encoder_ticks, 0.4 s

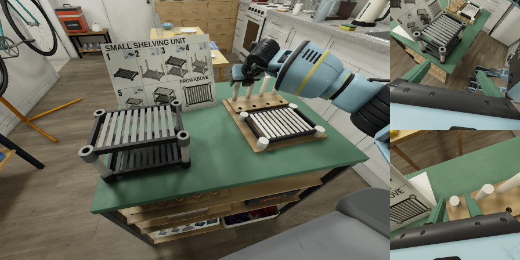R joints 114 48 -77 79 -124 66 46, 731 -378 110, 63 -12 -77, -20 -98 0, 46. L joints 72 62 3 124 -64 94 -17, 399 274 269, 22 -72 -66, -96 -29 -1, 110. Torso joints 336. Base. Head -17 46. Camera 214 -24 437, 66 -20 -72, -29 -96 0
3348,2593,1167,2944,639,2799,2570,46,2866,2751,2085,3459,1325,3116,1856,110,336,0,0,2048,1853,2572

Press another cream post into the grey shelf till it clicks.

3316,2570,1160,2896,619,2756,2564,40,2866,2752,2085,3459,1325,3116,1856,110,336,0,0,2048,1853,2572
